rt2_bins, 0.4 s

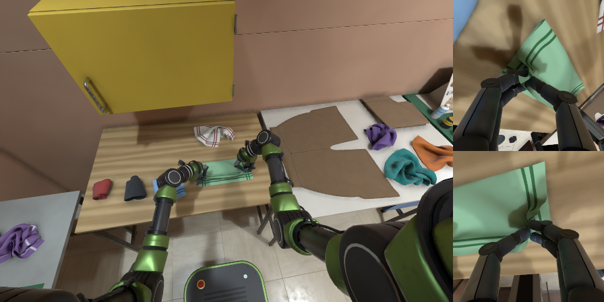R 572 -170 819, 0 6 -100, -11 -99 -6, 0, tips 0 -6 142, 12 8 145, -12 9 145. L 563 31 821, 25 -30 -92, 59 -71 39, 0, tips 0 5 143, 12 -6 145, -12 -6 145. Base. Head -9 54. Camera 106 -11 1654, 57 -9 -82, -15 -99 0

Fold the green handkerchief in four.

0 125 128 122 128 128 128 255 128 128 128 128 128 128 128 128 128 125 128 123 126 126 130 255 128 128 128 128 128 128 128 128 128 128 128 128 128 128
